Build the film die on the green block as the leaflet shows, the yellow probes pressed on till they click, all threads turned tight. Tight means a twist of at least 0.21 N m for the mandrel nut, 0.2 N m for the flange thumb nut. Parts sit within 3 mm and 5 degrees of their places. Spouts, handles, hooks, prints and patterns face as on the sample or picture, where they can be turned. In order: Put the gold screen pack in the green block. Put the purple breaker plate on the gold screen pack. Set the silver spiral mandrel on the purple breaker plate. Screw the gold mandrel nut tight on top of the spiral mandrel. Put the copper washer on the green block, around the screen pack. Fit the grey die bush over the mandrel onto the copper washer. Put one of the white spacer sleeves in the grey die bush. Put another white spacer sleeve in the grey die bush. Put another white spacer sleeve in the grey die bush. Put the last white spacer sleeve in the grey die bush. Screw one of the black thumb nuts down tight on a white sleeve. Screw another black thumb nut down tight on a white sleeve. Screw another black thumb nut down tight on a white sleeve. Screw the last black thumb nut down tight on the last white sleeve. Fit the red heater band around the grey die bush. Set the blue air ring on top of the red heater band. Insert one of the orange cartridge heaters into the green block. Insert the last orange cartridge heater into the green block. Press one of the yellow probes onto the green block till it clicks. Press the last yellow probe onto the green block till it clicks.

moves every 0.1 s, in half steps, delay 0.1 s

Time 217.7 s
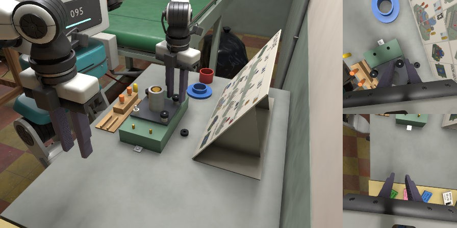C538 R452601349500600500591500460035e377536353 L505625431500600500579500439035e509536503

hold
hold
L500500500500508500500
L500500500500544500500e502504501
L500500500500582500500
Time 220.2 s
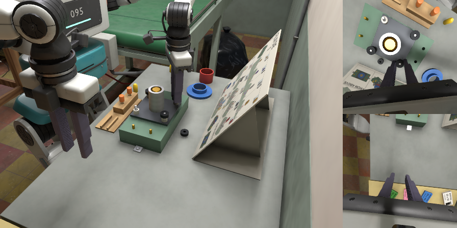C538 R452601349500600500591500459035e377536353 L505625431500600500498500600024e516553506

L500500500500604500500
L500500500500606500500
L500500500500606500500
L500500500500604500500e502506501
L500500500500604500500
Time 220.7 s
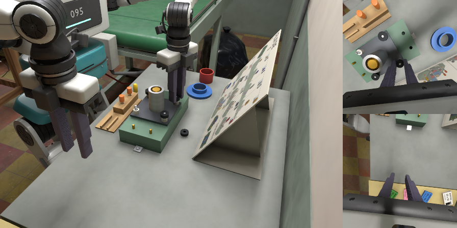C538 R452601349500600500591500460035e377536353 L505625431500600500582500557024e517556506

L500500500500598500500
L500500500500560500500
L500500500500522500500
hold
hold
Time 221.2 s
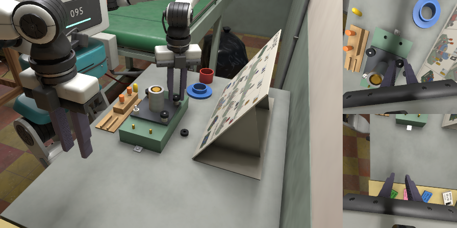C538 R452601349500600500591500459035e377536353 L505625431500600500599500514024e517558506

L500500500500500500511
hold
hold
hold
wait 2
L500500500500492500500
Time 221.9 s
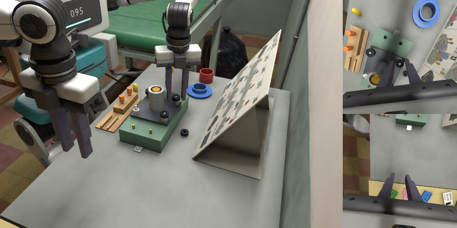C538 R452601349500600500591500459035e377536353 L505625431500600500599500514035e517558506

L500500500500456500500
L500500500500416500500e498486503
L500500500500398500500
L500500500500396500500
L500500500500396500500
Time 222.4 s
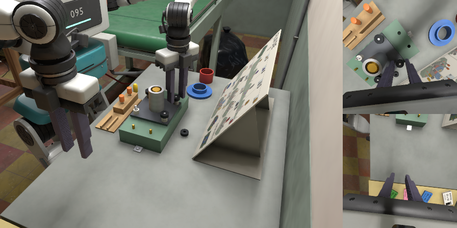C538 R452601349500600500591500459035e377536353 L505625431500600500566500575035e516555506

L500500500500394500500
L500500500500394500500
L500500500500396500500e497486501
L500500500499396502500
L500500500500394500500
